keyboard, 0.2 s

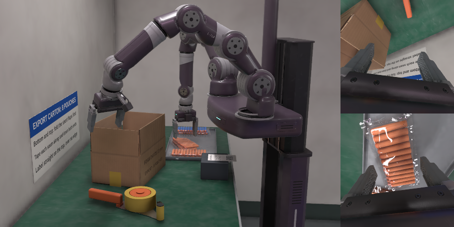R 74 593 2042, 0 100 2, 94 0 35, 94. L -222 375 1409, -24 91 34, -82 0 -58, 94. Base. Camera 658, 0 23 97, 100 0 0

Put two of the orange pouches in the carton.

R> f18
